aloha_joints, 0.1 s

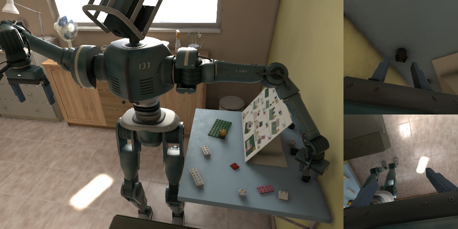R joints -4 116 34 126 -52 96 -133, 292 -297 447, 0 0 -100, 0 -100 0, 110. L joints 91 97 -142 63 -83 49 -73, 125 745 48, -21 18 -96, -67 -74 1, 48. Torso joints 490. Base. Camera 890 328 862, -79 -18 -58, -19 98 -4
[1.586, 1.691, -2.475, 1.107, -1.442, 0.862, -1.270, 0.44, -0.061, 2.032, 0.585, 2.193, -0.900, 1.670, -2.329, 1.00, 0.490, 0.000, 0.000, 0.000]

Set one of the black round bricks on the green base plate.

[1.460, 1.565, -2.559, 1.029, -1.212, 0.760, -1.260, 0.44, -0.061, 2.033, 0.585, 2.192, -0.899, 1.671, -2.329, 1.00, 0.490, 0.000, 0.000, 0.000]
